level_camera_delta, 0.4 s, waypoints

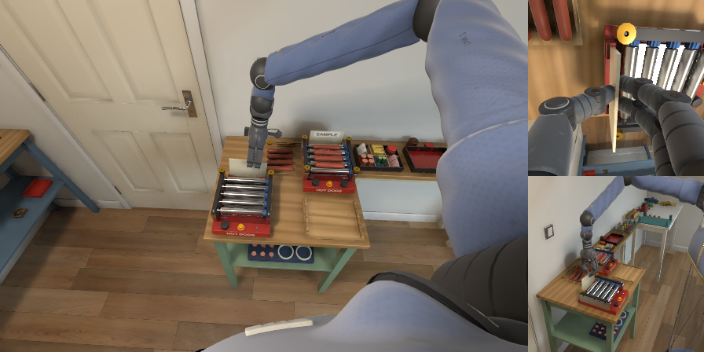R -40 715 651, -13 99 -11, -8 -12 -99, 0, tips 0 -11 176, 15 9 177, -15 10 177. Base. Head -19 51. Camera 869, 0 78 63, 100 0 0

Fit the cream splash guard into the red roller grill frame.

R491514501500500492501t500523488i500484493m500484493 B500500500
